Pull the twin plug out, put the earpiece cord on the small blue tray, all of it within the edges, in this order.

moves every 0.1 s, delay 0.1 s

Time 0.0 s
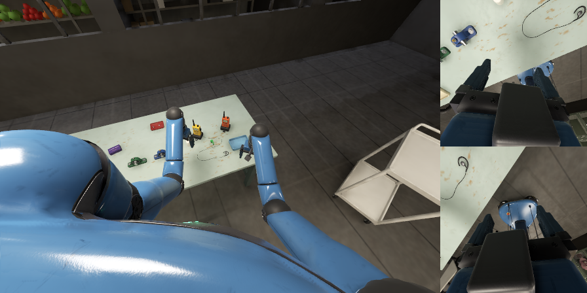C556 R541680353500600500595500469094e550642276 L447681379500600500595500469094e451646303

hold
B502502503
B506508511
B511516522
B516523532
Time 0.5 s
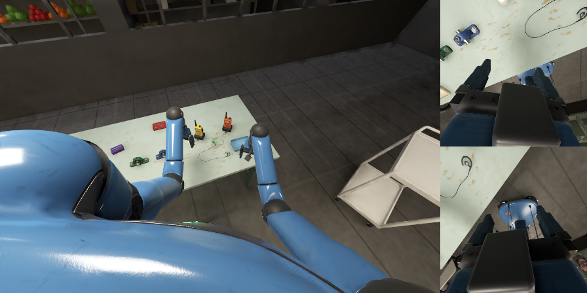C556 R541680354500600500595501469094e549642277 L446680380500600500595501469094e450646304

B521529541
B524535549
B526540555
B528542559
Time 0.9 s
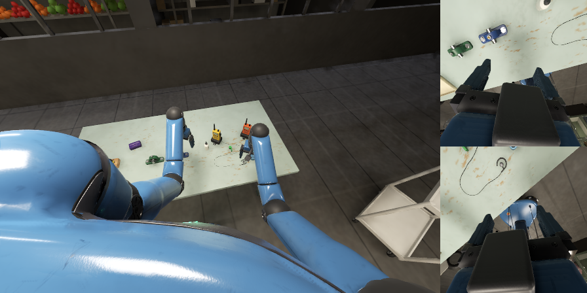C556 R541680353500600500595500469094e552642273 L447681379500600500595500469094e453646301

B529543561
B529543561
B527542558
B525538554
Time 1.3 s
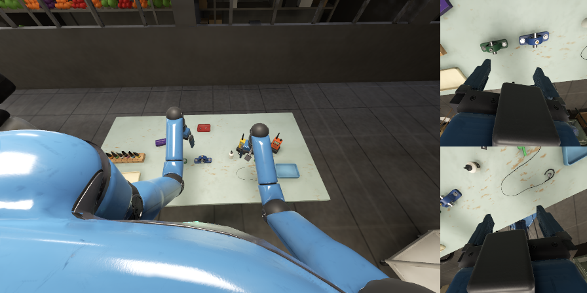C556 R541680353500600500595500469094e550642276 L447681379500600500595500469094e450646303

B523534548
B520528540
B515521530
B510513520
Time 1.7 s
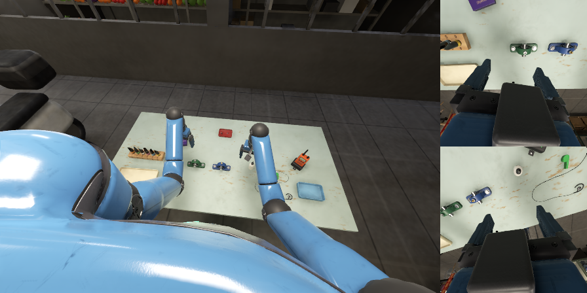C556 R542680353500600500595500469094e552642274 L447682378500600500595499469094e453646301

B504506509
hold
hold
hold
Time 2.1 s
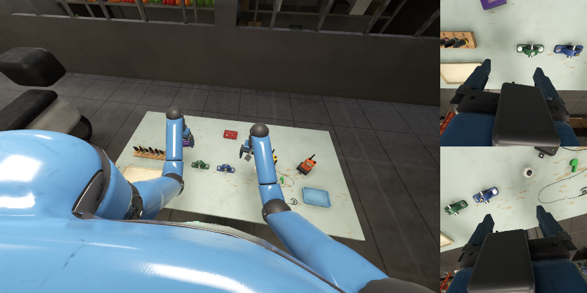C556 R541680353500600500595500469094e550642276 L447681379500600500595500469094e451646303

hold
hold
hold
hold
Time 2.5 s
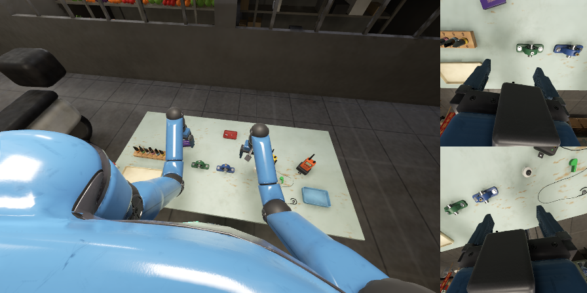C556 R541680353500600500595500469094e550642276 L447681379500600500595500469094e451646302

hold
hold
R503501500501499500500
R506504501502497500496
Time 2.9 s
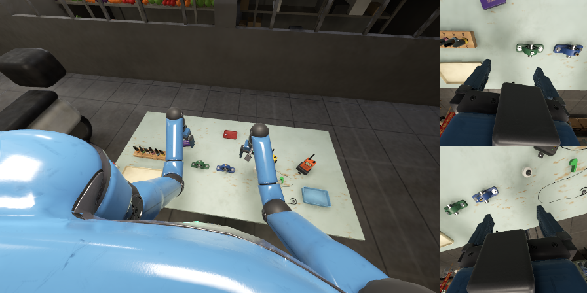C556 R541680353500600500595500469094e550642277 L447681379500600500595500469094e450646303

R511507501504494501500
R517509501507492502491
R522511501509490502500
R526513501510488502495
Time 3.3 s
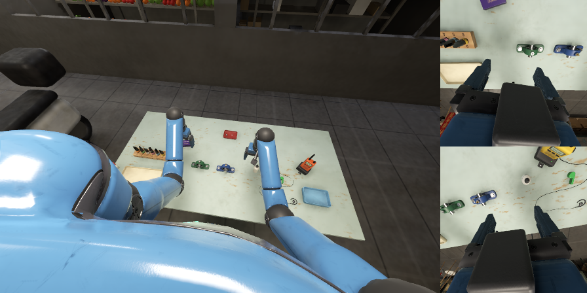C556 R548684354498600508598504479085e553644272 L447681379500600500595500469094e451646302

R528515500510487502500
R528515501511487502495
R527515502511487502500
R527515501511487502495
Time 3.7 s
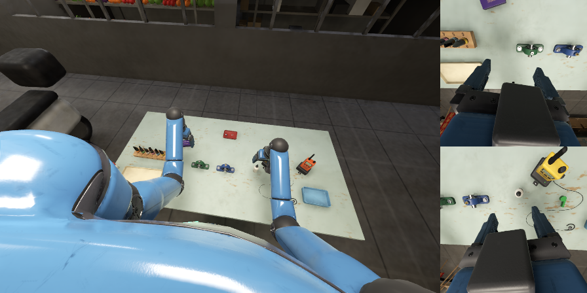C556 R560690354491597523600509500075e557648264 L447681379500600500595500469094e451646303

R527514501511487502500
R527514501511487502495
R528514501511487502500
R527515500510487502495
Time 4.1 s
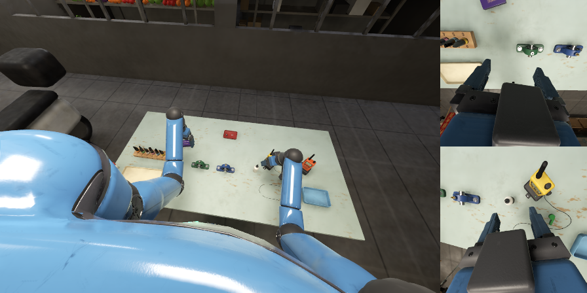C556 R572697355481591536597511522065e562650257 L447681379500600500595500469094e451646303

R527514500511487502500
R527514501511487502495
R527514500511487502500
R527514500511487502495
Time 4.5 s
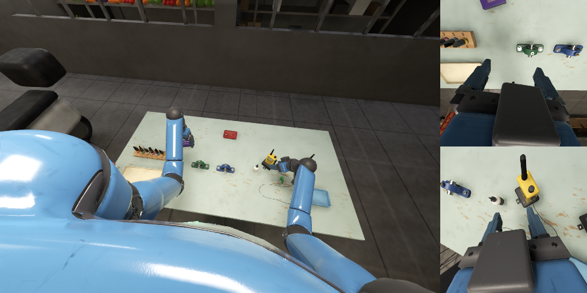C556 R584703355470584546590509543055e567650256 L447681379500600500595500469094e451646303

R526513500510487502500
R525512500510488501497
R522511499509489501500
R518509499507491501500
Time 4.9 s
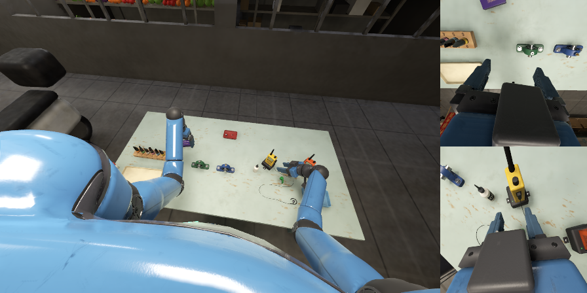C556 R595709355458575551579503561047e575647260 L447681379500600500595500469094e451646303

R512506500505494501500
R507504500503496500500
hold
R501500500
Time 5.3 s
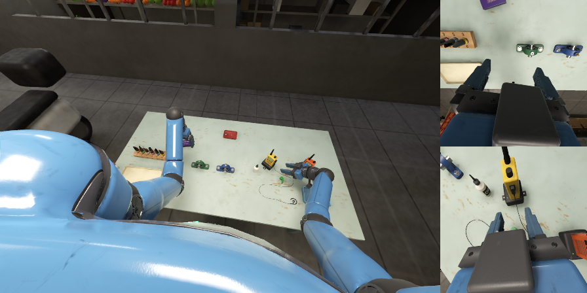C556 R600712355452571552574500568047e582643265 L447681379500600500595500469094e451646303

hold
hold
R498501503500500500495
R495504506500500500485
R492507512500499500500
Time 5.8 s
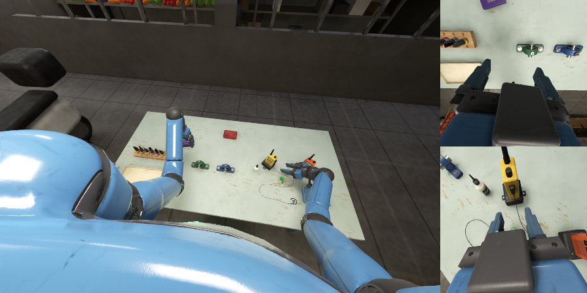C556 R600712356452571552574500568047e582643266 L447681379500600500595500469094e451646303

R489508517500499500479
R488507517500499500500
R489506515500499500500
R491503512
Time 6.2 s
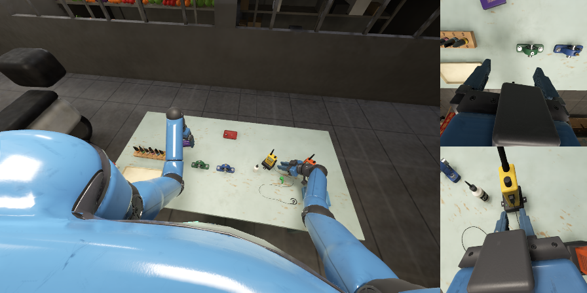C556 R596716362451571551573500569026e584639272 L447681379500600500595500469094e451646303

R493501508
R494500505
R497500503
R499500502
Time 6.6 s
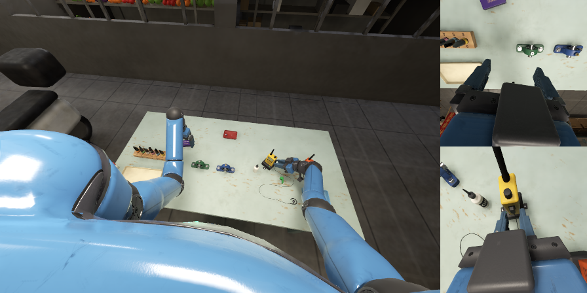C556 R592717366451571551572500569026e584637276 L447681379500600500595500469094e451646303

hold
hold
R500500500500500500474
hold
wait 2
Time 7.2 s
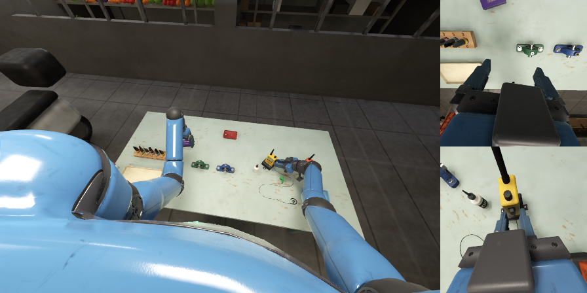C556 R592717367451571551572500569026e584636277 L447681379500600500595500469094e451646303

hold
hold
hold
hold
R501499499
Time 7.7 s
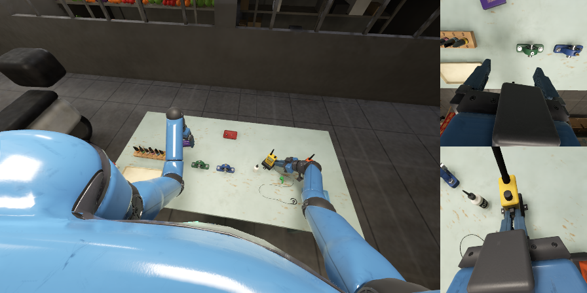C556 R592717367451571551572500569009e584636277 L447681379500600500595500469094e451646303

R502499498
R505499495
R508499492
R512499488
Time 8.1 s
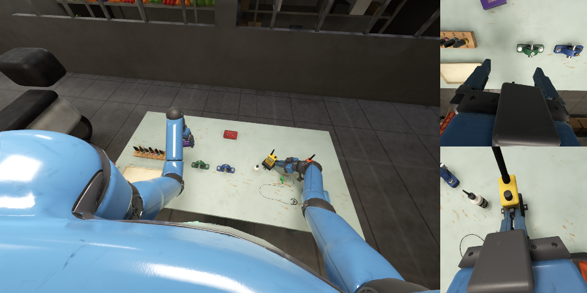C556 R592717366451571551572500569009e584637276 L447681379500600500595500469094e451646302

R516498483500500499500
R519493480500500498500
R517487480501500497500
R513479482501500494500
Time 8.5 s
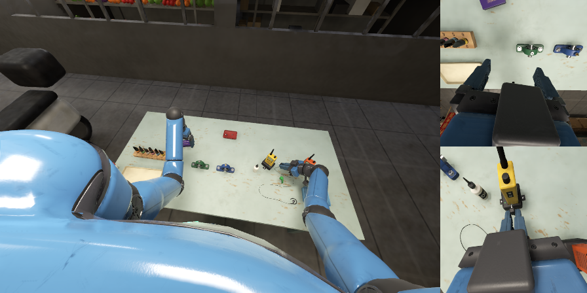C556 R598715361452571551572499569009e584640271 L447681379500600500595500469094e451646303

R510470483501500491500
R509462482501499489500
R512457480502499488500
R514455478502498489500
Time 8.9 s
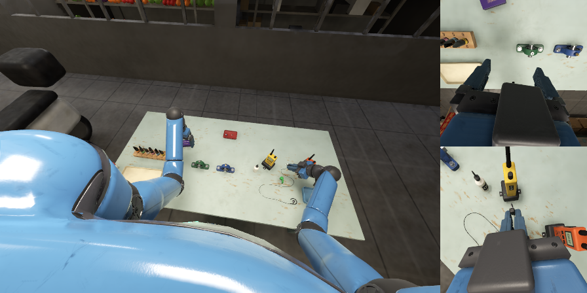C556 R604700351464577553571486569009e578647258 L447681379500600500595500469094e451646302

R513455477503498490500
R511454478504498492500
R508453479505497493500
R505453480508497493500
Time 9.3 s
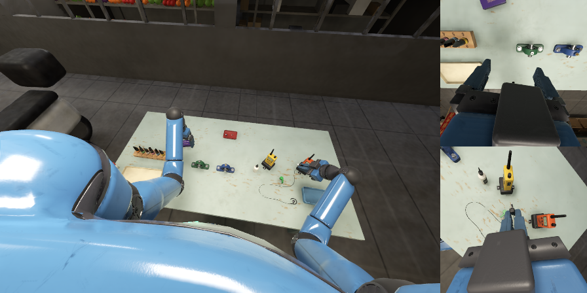C556 R609679341474578556566472570009e573651251 L447681379500600500595500469094e450646303

R503452479510497494500
R503452478512497495500
R504453477515497496500
R505454478516497497500
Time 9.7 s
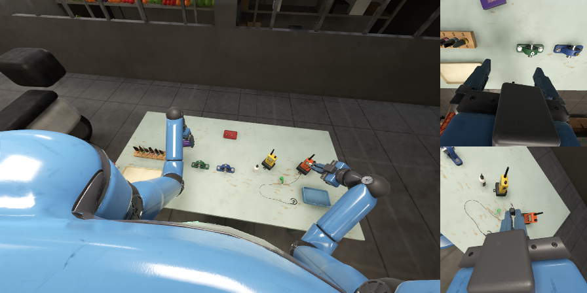C556 R612658331479570568560455566009e571652244 L447681379500600500595500469094e451646303

R505456479517497497500
R506457482518498497500
R509457485518498497500
R511456486517498497500
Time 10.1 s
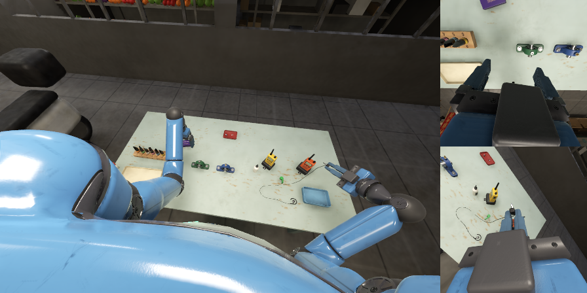C556 R614638322480552583555436553009e570653239 L447681379500600500595500469094e451646303

R513454486517498497500
R515452487517499497500
R516449487515499496500
R515449487513499495500
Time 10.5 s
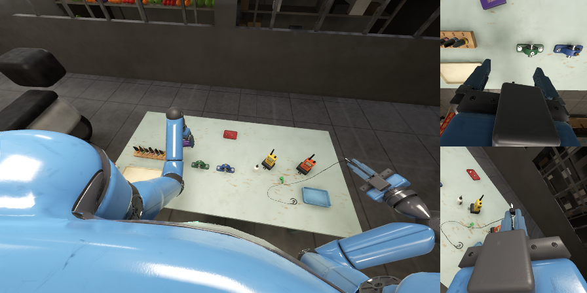C556 R620617315480531593551422537009e575652238 L447681379500600500595500469094e451646303

R515449488511499495500
R515449489508498496500
R515449489506498496500
R515451488504498496500
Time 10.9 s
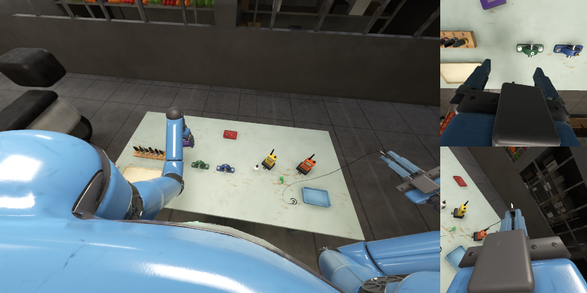C556 R626597311480519596545415526009e589648240 L447681379500600500595500469094e451646303

R515451489503498496500
R515450490503498497500
R514450490502497498500
R510449492502497500500
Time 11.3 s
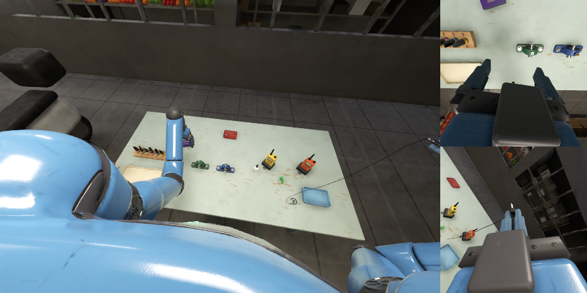C556 R633575306478515596539411523009e609636241 L447681379500600500595500469094e451646303

R506448496502496502500
R504448499501496504500
R502449500501496505500
R501457500501496505500
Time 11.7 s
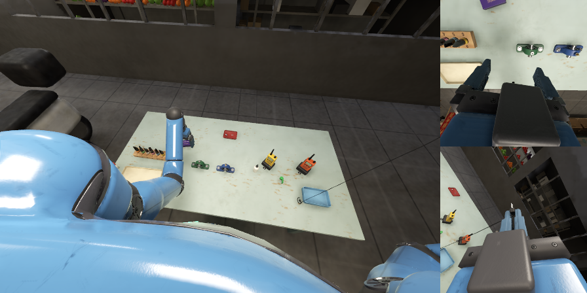C556 R636549303471513595540412525009e626619243 L447681379500600500595500469094e451646303

R501470500500497504500
R500483500
R500493500501500501500
hold
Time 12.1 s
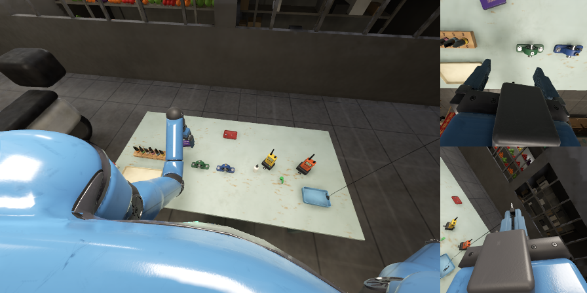C556 R637537303466511594543414526009e634607244 L447681379500600500595500469094e451646303

hold
hold
hold
hold
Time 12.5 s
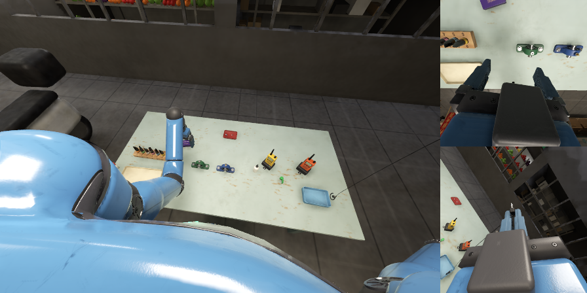C556 R637537303467510594544414525009e634607244 L447681379500600500595500469094e451646303

hold
R501501500
R503502501500499501500
R506504502
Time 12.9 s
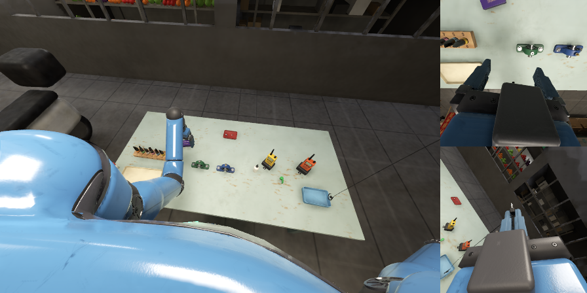C556 R637537303466510594544414525009e634608244 L447681379500600500595500469094e451646303

R508506503500498502500
R509508504499498502500
R510509504499498502500
R509510503500498502500
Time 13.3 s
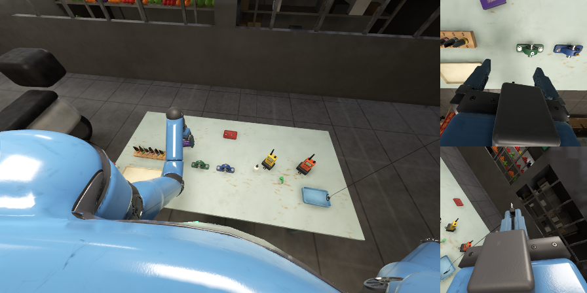C556 R641540305463510592546415527009e633609245 L447681379500600500595500469094e451646303

R507510503500498502500
R504511502499498502500
R500511502499498503500
R497511501
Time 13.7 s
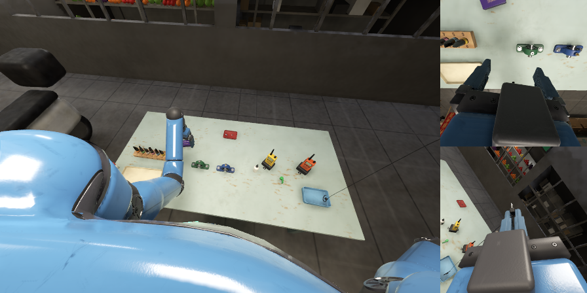C556 R643545306460509591548417529009e632611245 L447681379500600500595500469094e451646303

R495511501500499502500
R493511501500498502500
R490511502499497503500
R484512503499496504500
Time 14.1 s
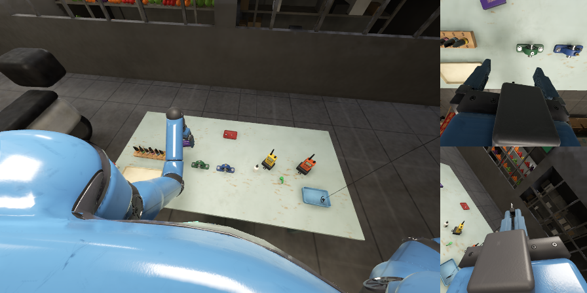C556 R641550307457508590550419531009e629615246 L447681379500600500595500469094e451646303

R477513504499496504500
R472514505499496504500
R468514506498495504500
R466515507498495504500
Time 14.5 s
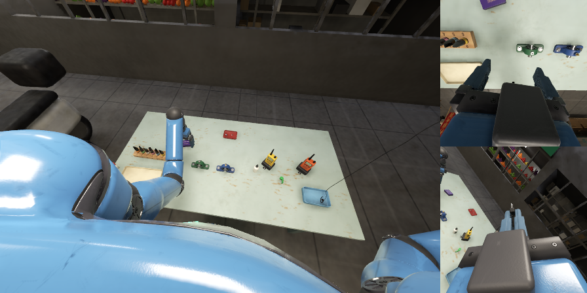C556 R630556309451507587553423535009e623622247 L447681379500600500595500469094e451646303

R466515507498495504500
R466515506498496504500
R467516506498496503500
R468517506497497502500
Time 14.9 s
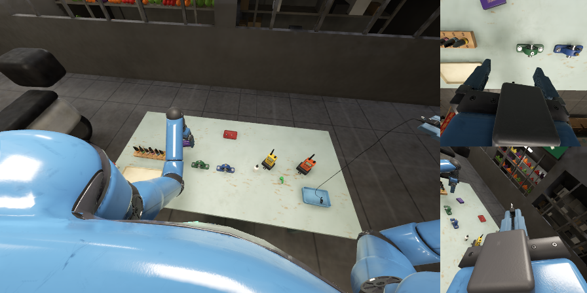C556 R616562311446506584555427541009e614630250 L447681379500600500595500469094e451646303

R471518508497498501500
R482517514497498501500
R495515521496499502500
R509513532495500502500
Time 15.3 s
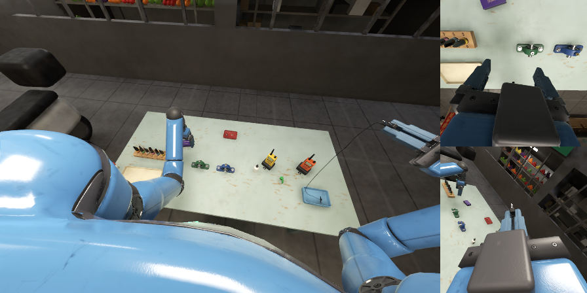C556 R605571317443509581555431546009e605637253 L447681379500600500595500469094e451646303

R519512541495501502500
R520513546495503502500
R519515548495505501500
R520515547496505500500
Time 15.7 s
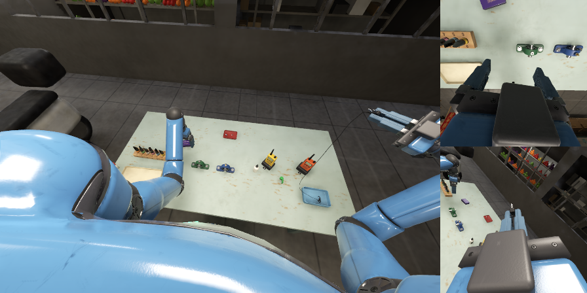C556 R610576333443512581558436550009e604634261 L447681379500600500595500469094e451646303

R525514544497506500500
R534513537498508501500
R542512529499508501500
R549509518500509500500
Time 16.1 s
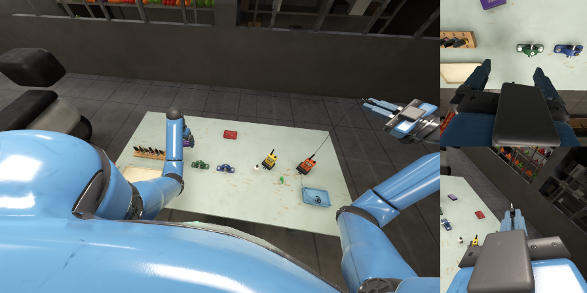C556 R624583354451516586563439548009e606629268 L447681379500600500595500469094e451646303

R554506506500509499500
R554503493500509499500
R552500483501509500500
R548499473501509500500
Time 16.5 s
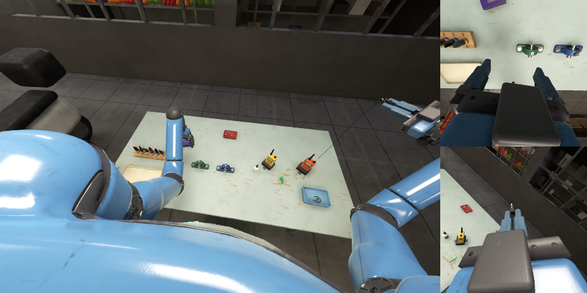C556 R643586356460517590568439541009e613623267 L447681379500600500595500469094e450646303

R543498466500508501500
R537499460499508502500
R533501456498507503500
R529503454497506505500
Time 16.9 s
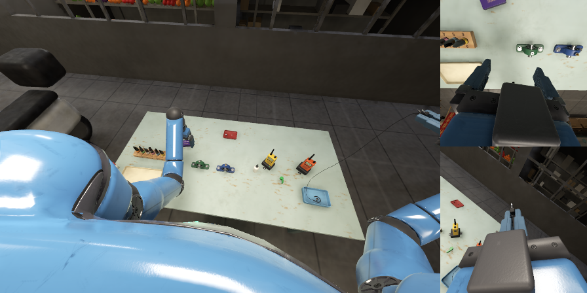C556 R665586339473516595574441531009e619621259 L447681379500600500595500469094e451646303

R526506453497506506500
R524510453497506506500
R522514453497506506500
R519517453498507504500
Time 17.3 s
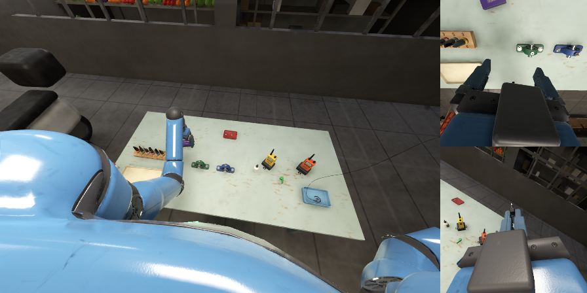C556 R675589321480518596581448527009e623622248 L447681379500600500595500469094e451646303

R516519453499507503500
R511521453500507502500
R507522453501508500500
R500522453502509499500
